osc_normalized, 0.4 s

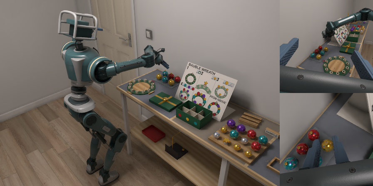R 635 -234 1013, 52 -46 -72, -66 -75 0, 26. L 324 264 1253, 51 -86 -7, -83 -46 -32, 110. Base. Camera -660 -1554 1915, 51 68 -53, 77 -63 -6

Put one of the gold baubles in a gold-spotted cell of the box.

[0.000, 0.000, 0.000, 0.000, 0.000, 0.000, 0.53, 0.000, 0.000, 0.000, 0.000, 0.000, 0.000, -1.00, 0.078, 0.183, -0.040]
